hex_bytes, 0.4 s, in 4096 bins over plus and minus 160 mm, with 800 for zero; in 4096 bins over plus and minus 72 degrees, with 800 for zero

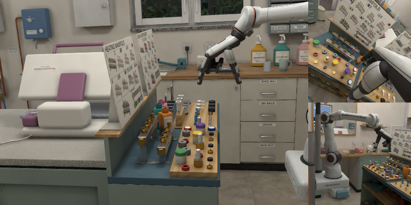R 259 311 1525, 0 100 0, -99 0 17, 99, tips 21 -16 175, 22 148 176, 8 62 105, -14 57 96, -30 55 85. Base. Camera 1435, -1 25 97, 100 5 0

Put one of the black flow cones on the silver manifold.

7038BAA2F8017FB68D7A48068E680F8016E7815800800800800800800800800800800800800
